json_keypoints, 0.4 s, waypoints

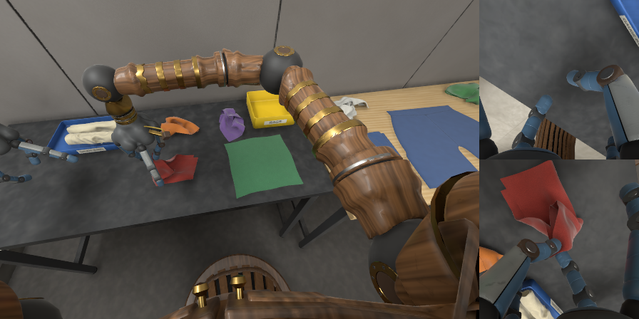R 546 228 121, 0 -1 -100, -31 95 -1, 0, tips 0 -9 180, 116 0 177, -5 10 180, -116 0 177. L 550 608 140, 0 0 -100, 100 0 0, 40, tips 0 30 179, 146 0 157, 0 -30 179, -146 0 158. Base. Head -10 54. Camera 108 -8 649, 58 -10 -81, -17 -99 0
{"right": {"points": [546.4, 228.8, 240.7, 549.4, 218.3, 120.8, 543.3, 237.3, 120.6], "thumb": [0.0, -9.0, 179.7], "index": [115.8, 0.2, 177.0], "middle": [-5.3, 10.3, 179.7], "ring": [-115.7, -0.2, 177.1]}, "left": {"points": [550.2, 608.4, 259.8, 580.0, 608.4, 139.7, 519.6, 608.5, 139.9], "thumb": [0.0, 30.0, 179.2], "index": [146.0, -0.1, 157.1], "middle": [-0.4, -30.0, 178.7], "ring": [-145.6, 0.1, 157.6]}, "base": [0.0, 0.0, 0.000], "head": [-0.172, 0.942]}

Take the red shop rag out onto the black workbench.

{"right": {"points": [542.5, 281.1, 199.8, 545.8, 271.1, 79.8, 539.7, 290.2, 79.8], "thumb": [0.0, 7.7, 169.5], "index": [116.1, 0.2, 177.0], "middle": [0.2, -13.4, 164.9], "ring": [-116.1, -0.2, 176.3]}, "left": {"points": [550.3, 608.2, 259.8, 580.1, 608.2, 139.7, 519.6, 608.4, 139.9], "thumb": [0.0, 30.4, 178.9], "index": [145.6, -0.1, 157.0], "ring": [-146.3, 0.1, 157.4]}, "base": [0.0, -0.1, 0.000]}
